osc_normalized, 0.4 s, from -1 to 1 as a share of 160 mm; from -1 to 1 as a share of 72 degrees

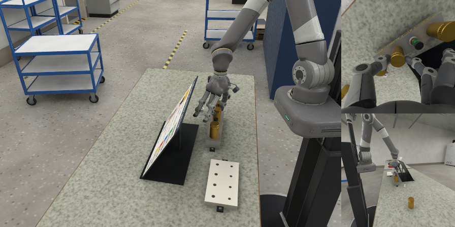R 389 -158 115, 0 0 -100, 78 63 0, 34, tips 0 -30 176, 30 116 164, 0 26 178, -30 117 164. Base. Camera 652 1032 854, -3 -84 -54, -100 4 -2

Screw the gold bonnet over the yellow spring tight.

[0.004, -0.007, -0.002, 0.001, 0.001, -0.621, 0.75, 0.000, 0.008, -0.004, 0.000, -0.046, 0.032, 0.000, -0.006, 0.002, 0.000, -0.036, 0.024, 0.000, 0.000, 0.000]
